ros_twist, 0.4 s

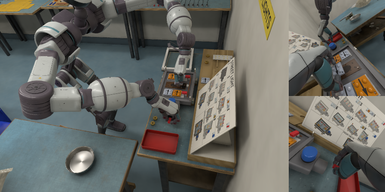R 752 -265 877, 0 0 -100, 100 4 0, 8, tips 22 44 153, 33 72 155, 9 72 154. L 721 21 890, 1 -1 -100, -15 99 -1, 26, tips 24 -26 134, 25 -90 135, 9 -55 80. Base. Camera 995 -906 1769, -35 61 -71, 91 39 -12

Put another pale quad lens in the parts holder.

right_twist: {linear: {x: 0.000, y: 0.000, z: 0.000}, angular: {x: 0.00, y: 0.00, z: 0.00}}
right_gripper: {position: 0.000}
right_thumb: {thumb_x: 0.000, thumb_y: 0.000, thumb_z: 0.000}
right_index: {index_x: 0.000, index_y: 0.000, index_z: 0.000}
right_middle: {middle_x: 0.000, middle_y: 0.000, middle_z: 0.000}
left_twist: {linear: {x: 0.097, y: 0.127, z: 0.105}, angular: {x: 0.00, y: 0.01, z: 0.00}}
left_gripper: {position: 0.011}
left_thumb: {thumb_x: 0.000, thumb_y: 0.000, thumb_z: 0.000}
left_index: {index_x: 0.000, index_y: 0.000, index_z: 0.000}
left_middle: {middle_x: 0.000, middle_y: -0.003, middle_z: -0.003}
cmd_vel: {linear: {x: 0.000, y: 0.000}, angular: {z: 0.000}}
